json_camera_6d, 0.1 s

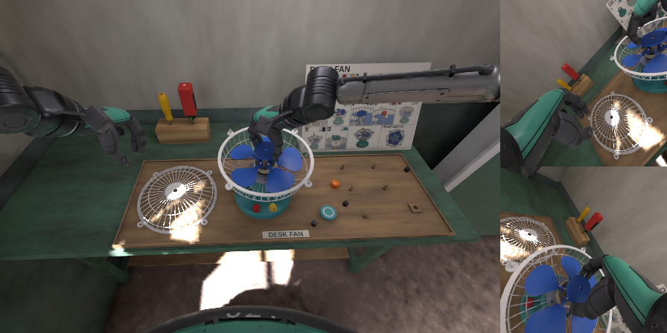R 39 -48 544, 1 63 77, -60 -61 51, 55, tips 16 10 125, 24 79 126, 6 80 126, -10 41 62, -22 40 56. L -254 -28 467, 0 64 77, -22 75 -63, 23, tips 15 -28 124, 24 -66 125, 7 -65 126, -10 -40 66, -21 -39 60. Base. Head 0 49. Camera 1429, 0 -64 -76
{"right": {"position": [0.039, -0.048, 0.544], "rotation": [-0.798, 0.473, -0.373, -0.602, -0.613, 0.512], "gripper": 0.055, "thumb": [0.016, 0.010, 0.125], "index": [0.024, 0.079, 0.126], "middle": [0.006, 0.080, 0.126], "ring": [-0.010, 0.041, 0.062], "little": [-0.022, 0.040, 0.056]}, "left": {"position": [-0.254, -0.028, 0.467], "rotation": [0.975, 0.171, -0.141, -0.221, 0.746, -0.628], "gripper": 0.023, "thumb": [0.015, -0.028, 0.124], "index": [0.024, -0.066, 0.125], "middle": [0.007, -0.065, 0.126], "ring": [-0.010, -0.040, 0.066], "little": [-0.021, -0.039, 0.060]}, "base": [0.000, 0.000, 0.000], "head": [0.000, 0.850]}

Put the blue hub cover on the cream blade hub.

{"right": {"position": [0.038, -0.043, 0.545], "rotation": [-0.799, 0.477, -0.367, -0.601, -0.610, 0.517], "gripper": 0.040, "thumb": [0.015, 0.014, 0.125], "index": [0.024, 0.078, 0.126], "middle": [0.006, 0.079, 0.125], "ring": [-0.010, 0.041, 0.062], "little": [-0.021, 0.040, 0.056]}, "left": {"position": [-0.254, -0.028, 0.467], "rotation": [0.975, 0.171, -0.141, -0.221, 0.746, -0.628], "gripper": 0.022, "thumb": [0.015, -0.028, 0.124], "index": [0.024, -0.066, 0.125], "middle": [0.007, -0.065, 0.125], "ring": [-0.010, -0.041, 0.066], "little": [-0.021, -0.039, 0.059]}, "base": [0.000, 0.000, 0.000], "head": [0.001, 0.849]}
